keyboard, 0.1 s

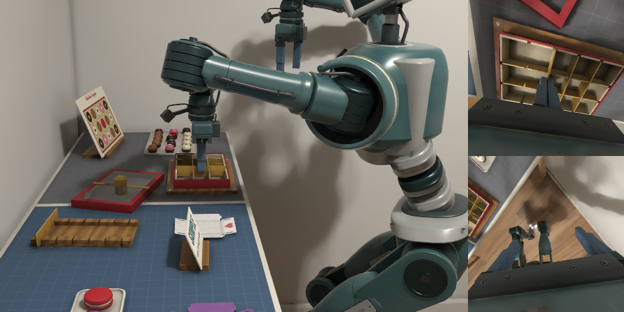R 160 219 1575, 0 100 0, 46 0 89, 110. L -74 430 1300, 0 100 0, -9 0 100, 1. Base. Camera 467, 1 30 96, 100 -2 0

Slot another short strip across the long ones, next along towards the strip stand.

L> f3 x1
